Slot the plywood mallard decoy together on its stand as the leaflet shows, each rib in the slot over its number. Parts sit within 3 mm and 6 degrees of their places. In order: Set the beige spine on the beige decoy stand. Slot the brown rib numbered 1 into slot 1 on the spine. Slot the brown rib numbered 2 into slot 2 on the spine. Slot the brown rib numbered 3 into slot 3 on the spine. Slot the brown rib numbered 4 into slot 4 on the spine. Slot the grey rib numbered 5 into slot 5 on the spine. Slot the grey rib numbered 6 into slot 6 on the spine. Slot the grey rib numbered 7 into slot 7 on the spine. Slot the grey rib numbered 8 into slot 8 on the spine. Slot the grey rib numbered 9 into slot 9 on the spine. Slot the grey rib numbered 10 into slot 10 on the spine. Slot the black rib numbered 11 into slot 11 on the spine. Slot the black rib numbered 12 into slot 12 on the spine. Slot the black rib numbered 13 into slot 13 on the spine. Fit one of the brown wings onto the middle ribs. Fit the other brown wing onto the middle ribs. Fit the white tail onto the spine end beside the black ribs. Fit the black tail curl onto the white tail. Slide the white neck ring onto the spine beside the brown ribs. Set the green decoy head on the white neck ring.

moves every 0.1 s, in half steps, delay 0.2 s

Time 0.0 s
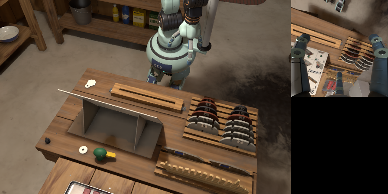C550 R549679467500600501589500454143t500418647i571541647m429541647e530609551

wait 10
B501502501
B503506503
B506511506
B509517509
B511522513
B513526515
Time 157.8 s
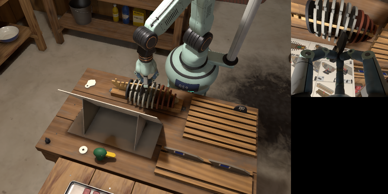C550 R503709443505600498584494446006t500486632i507505631m493506631e560611496

R422520574502476501500
R448524552502484501500
R472526529502492501500i499492497
R488518511
hold
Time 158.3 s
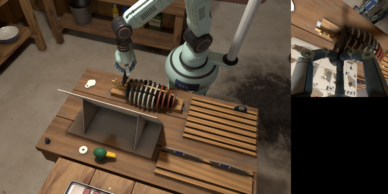C550 R481713462506600498595494469006t500486632i507505631m493506631e550614494

hold
hold
R501506498498500499500
R500514496498498496500
R499520497
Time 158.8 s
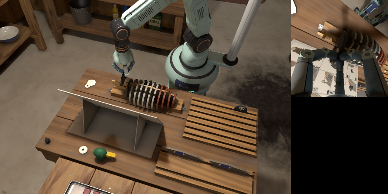C550 R479715463505600499595494470006t500486632i507505631m493506631e548614494

R498526499499500497500
R500534500
R500542500
R500542500
R500540500
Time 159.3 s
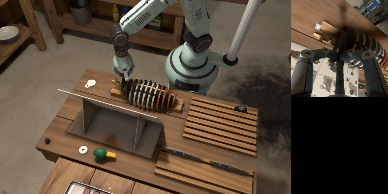C550 R479723463508600498595492471006t500486632i507505631m493506631e544616492

R500532500
R500522500
R500512500
hold
hold
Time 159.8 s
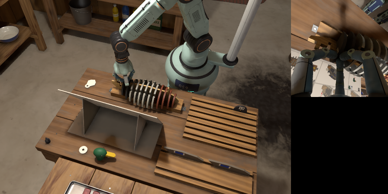C550 R479732463508600498595492471006t500486632i507505631m493505631e540618490

hold
Rt500506496i499496498m500497499
Rt500499500i499500500m501500500
Rt500498500i502501500m498501500
Rt500496500i504502500m496502500
Rt500496500m496502500
Rt500498500i505503500m495502500
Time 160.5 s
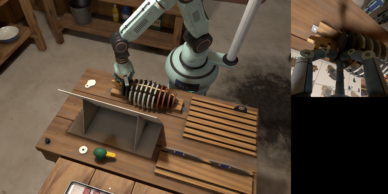C550 R479732463508600498595492471008t500484633i507506632m493506631e540618490

Rt500501500i505502501m496502501
Rm497501501
R500488500t500501500
R503468499m499500501
R517454496t500499500i501500500m498500500
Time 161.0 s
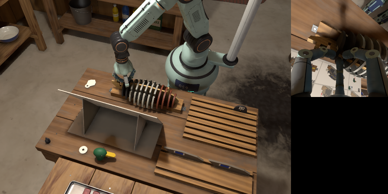C550 R479732463508600498595492471018t500482632i514509632m487509631e540618490

R539450491500502500500m498500500
R568456486501510498500m499500500
R598468480500520496500
R618478475500528493500
R623486474501534491500
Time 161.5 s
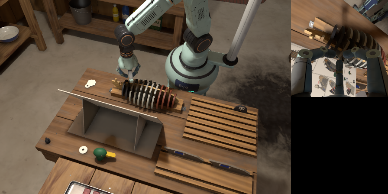C550 R488721461508600498594492468020t500482632i515509632m485509632e551614494

R626494474502540489500
R627498472503544488500
R626500474504546486500
R626502474504550486500
R626502474504550486500
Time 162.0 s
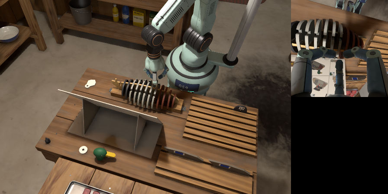C550 R521717454513599496578487438020t500482632i515509632m485509632e569609504

R626504474505550484500
R624504472506552483500
R624506472506552483500
R627506472508550484500
R629508473508548484500
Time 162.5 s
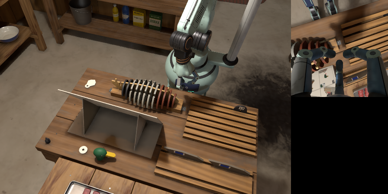C550 R555718447522597494540485409020t500482632i515509632m485509632e574608515

R626510474508546484500
R627512472509544482500
R626514474510540485500
R626520474509536487500
R619528474506528487500
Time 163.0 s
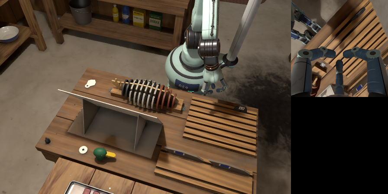C550 R590720440530595491495492400020t500482632i515509632m485509632e568608515

R609538477505520489500
R581542481503514492500
R547544490
R519534496
R506516499
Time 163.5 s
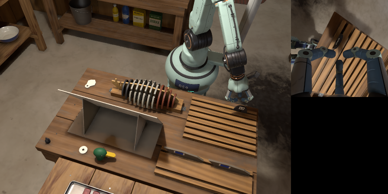C550 R619729434534593489471500404020t500482632i515509632m485509632e570610498

hold
hold
R503520499
R503540499501500498500
R503544499
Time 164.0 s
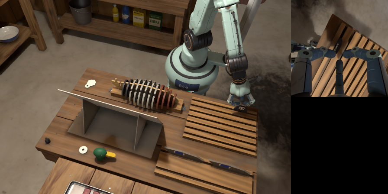C550 R622733434535593489471500404020t500482632i515509632m485509632e572611493

R500534500t500505500i496498500m504498500
R499518502
Rt500505500i496498500
R500502500t500504500i496498500m504498500
Rt500500499i499499499m501499499
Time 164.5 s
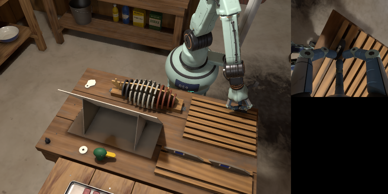C550 R622742434536593489471500404014t500485632i513508632m487507632e575614486

Rt500503497i496496496m505496496
Rt500506495i492494493m508494493
Rt500507495
Rt500508495i493494495m506494495
Ri495494496m505494496
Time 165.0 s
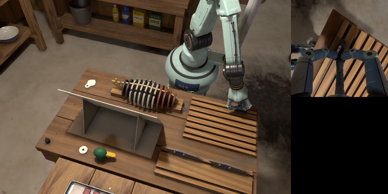C550 R622742434536593489471500404008t500486632i509507631m491507631e575614485

Ri496493496
Rm504493496
R500496500
R500480500
R497460501
R483450508
R463446514
R432448521i497492496m503492496
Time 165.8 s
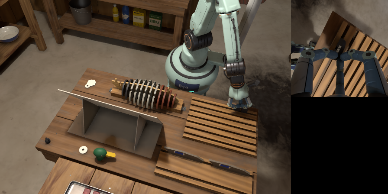C550 R622738434536593489471500404006t500486632i507506630m492506630e573612489

R405452530
R390460534501494503500
R383468535500486504500
R382472532500478507500
R381474531499470509500
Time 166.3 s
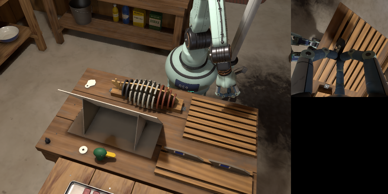C550 R602724440536592489472500404006t500486632i507506631m493506631e567608511

R379478530501462510500
R378480527501458510500t500509494i498492496m502492496
R380484525501454510500
R377484526502450508500
R373484524500448507500
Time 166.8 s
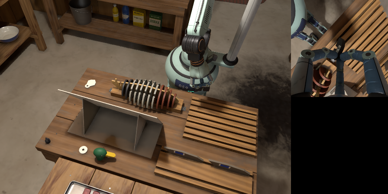C550 R570717449533594497502497400006t500486632i507506631m493506631e573608517

R375486522501446506500
R377488521504446505500i499492497m501492497
R377490519505446503500
R375492518503446502500
R375494518503446499500
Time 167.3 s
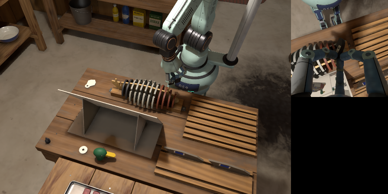C550 R536713455528595512548497412006t500486632i507506631m493506631e569609504

R373496516504448498500
R373500514505452496500
R372504511505456496500
R375508510505458496500
R383518509505464496500
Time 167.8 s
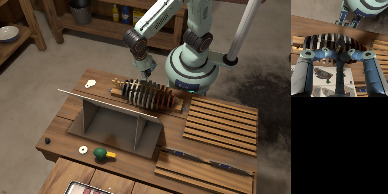C550 R502711460521594525582497443006t500486632i507506631m493506631e552614491

R400526505504472498500
R430534503503482499500
R464534501500490500500
R487522499500494500500
R496508500t500510493i500492497
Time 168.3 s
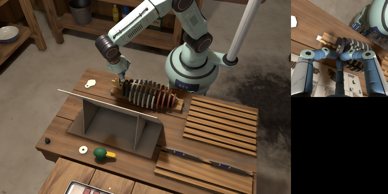C550 R475716462517592534595494469006t500486632i507506631m493506631e533625482

hold
hold
R501502498500502500500
R501504498499504497500
R500508500499506497500
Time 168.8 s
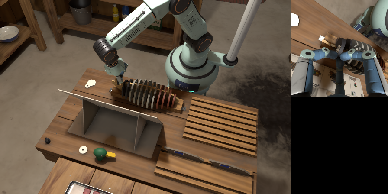C550 R473719462516592535596494471006t500486632i507506631m493506631e531626481

R500510500
R500516500500502500500
R500522500
R500532500
R498540499
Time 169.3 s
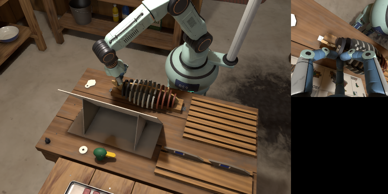C550 R473721462519592534594493468006t500486632i507506631m493506631e530627480

R500540500
R500534500
R500528500
R500522500
hold
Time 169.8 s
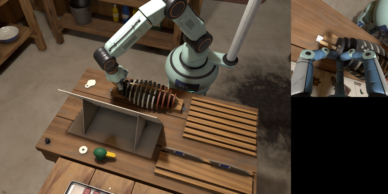C550 R473731462519592534594493467006t500486632i507506631m493506631e527630478

hold
R500500500
hold
Rt500508494i500494498m501494498
Rt500503498i500498499m500498499
Rt500499500i501501500m499501500
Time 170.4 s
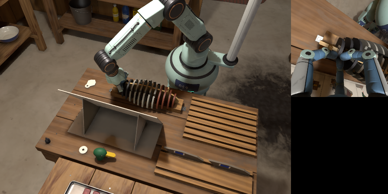C550 R473734462519592534594493468006t500486632i507506631m493506631e526631478

Rt500497500i503502500m497502500
Rt500495500i504502500m496502500
hold
Rt500499500i504502501m496501501
Ri504501501m496501501
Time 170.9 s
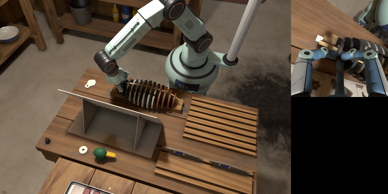C550 R473734462519592534594493468012t500483632i510507631m490507631e526631478

R500498500m497501501
R500482500i502500501
R504466498500502500500m499500501
R522460488499508502500
R546466477498514506500i501500500m499500500
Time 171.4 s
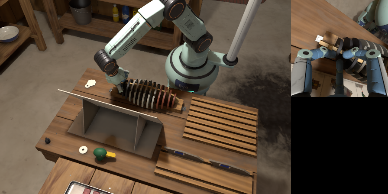C550 R473732462519592534594493468019t500482632i514509632m486509632e526630478

R574472459500526512500m499500500
R597478445499536516500
R605482439498544518500
R606488437495548518500
R606492435494554520500
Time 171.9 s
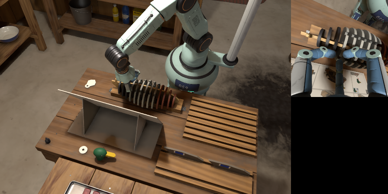C550 R488724453516594530587501450020t500482632i515509632m485509632e539623480

R605492432493558519500
R603494428491560518500
R601496424491562518500
R597498419490562515500
R592500412489562514500
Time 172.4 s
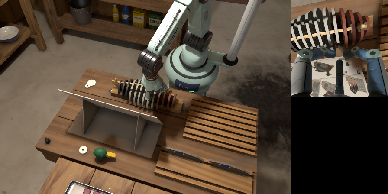C550 R517721435509598519550511414020t500482632i515509632m484509632e555616484

R584502406488558511500
R577504397487554509500
R563510391488550507500
R551514383490544505500
R534520379491532504500
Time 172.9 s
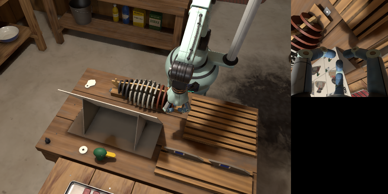C550 R540721411502600507497507400020t500482632i515509632m484509632e561617480

R518526379492520502500
R502534385494510501500
R489538398
R487536428
R490530460
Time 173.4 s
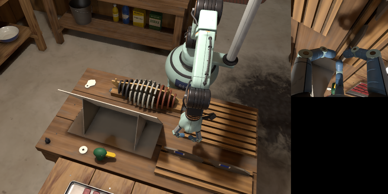C550 R548727380499600501471501404020t500482632i515509632m484509632e561630459

R494518484
hold
hold
hold
R499522502
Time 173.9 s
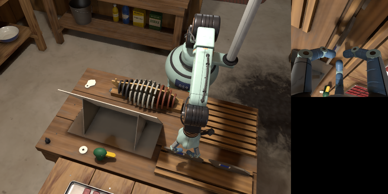C550 R546733369499600500471500404020t500482632i515509632m484509632e559639449

R501542503
R502544501
R501536498t500505500i496498500m504498500
R500522500
Ri496498500m504498500
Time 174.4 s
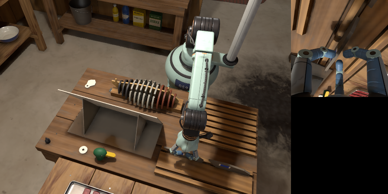C550 R546740370499600500471500404020t500482632i515509632m485509632e559641448

Rt500499500i500500501
Rt500503498i496497497m504497497
Rt500507495i491494492m509494492
Rt500511493i487492489m512492490
Ri491493492m509493492
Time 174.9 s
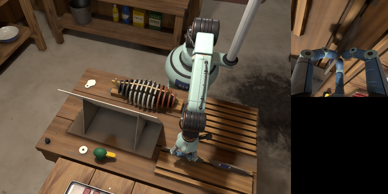C550 R546742370499600500471500404011t500486632i511507632m490507632e559642447

Rt500511493i494492495m507492494
Rm506492495
hold
hold
hold
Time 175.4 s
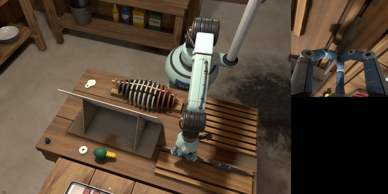C550 R546742370499600500471500404005t500486632i506506629m493506630e559642447

Rt500512492i496491495m505491494
R500496500
R500480500
R501460503
R502438508
R505422518501500498500i497490495m504490494
R509414541
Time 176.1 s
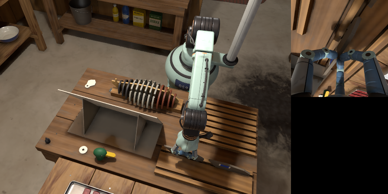C550 R546738370499600500471499404005t500486632i506506630m494506630e559640449

R512418567
R512432593
R507448609t500512491i498490496m503490495
R495464616
R480478617
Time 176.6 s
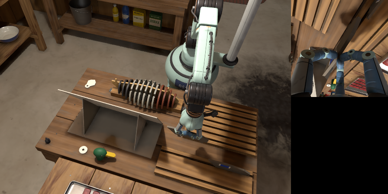C550 R549717384500600499471499404005t500486632i506506630m493506630e562625465

R457488612502500501500
R436494601499500502500t500512490i499490496m502490495
R415498586
R398500570499502502500
R389500559t500513490i500490497m501490496
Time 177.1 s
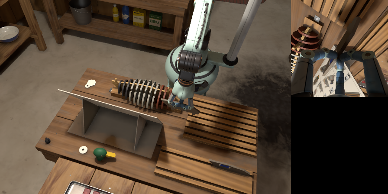C550 R540711414500600498471498404005t500486632i506506630m493506630e564612491

R387500554499500502500
R388504557498500503500
R394508565
R414512571
R436518571501500503500
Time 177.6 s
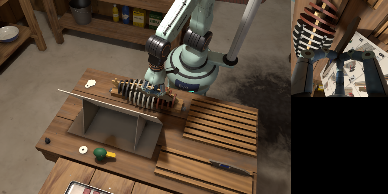C550 R511711431500600495471495405005t500486632i506506630m493506630e562612494

R464520553
R482516531
R493510515
hold
hold
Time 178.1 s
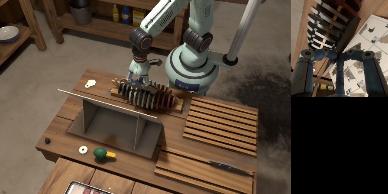C550 R497715445499600494471494405005t500486632i506506630m493506630e559612495

hold
R500508500t500514489i500490498
R500514500501500498500
R500518500
R500520500
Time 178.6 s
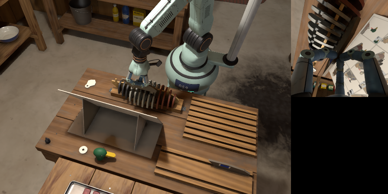C550 R497717446498600495471495405005t500486632i506506630m493506630e559612495

R500522500
R500524500
R500524500
R500522500
R500522500
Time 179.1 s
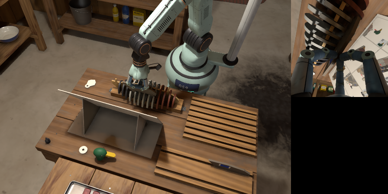C550 R497723446499600495471495405005t500486632i506506630m493505631e556613493

R500520500
hold
R500502500
hold
hold
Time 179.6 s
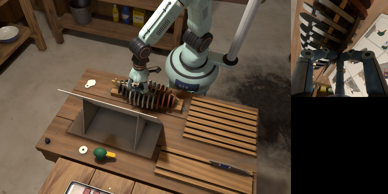C550 R497727446499600495471495405005t500486632i506506630m493506631e554614491

R500502500t500507494i499496499m501496498
Rt500501500i499500500m501500500
Rt500498500i502501500m498501500
Rt500495500i504502500m496502500
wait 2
Rt500501500i504501501m496501501
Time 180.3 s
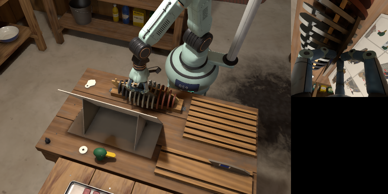C550 R497727446499600495471495405011t500482632i508507630m491507631e554614491

Ri505501502
R500490500m496501502
R501474498
R515464488t500499501i502501501
R535468470
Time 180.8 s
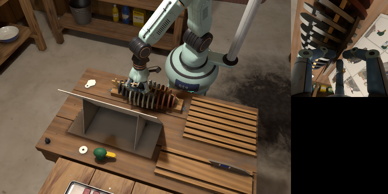C550 R497726446499600495471495405018t500482632i514509632m486509632e554614491

R561478449
R580488430i501500500m499500500
R591496420499500497500
R594502415
R595508414501500498500
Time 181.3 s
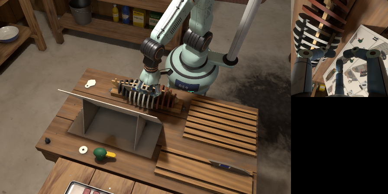C550 R511719434498600496471496405020t500482633i515509632m485509633e560612493

R595510414
R594510413
R594512413499500497500
R594512413
R592512412501500498500
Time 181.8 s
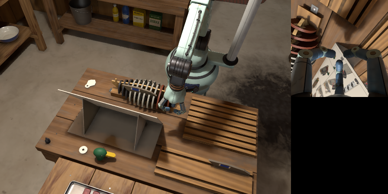C550 R537721411498600497470497405021t500481633i516509632m484509633e562614485

R590514410
R591514409
R590514410499500497500
R590514410
R590516408501500498500
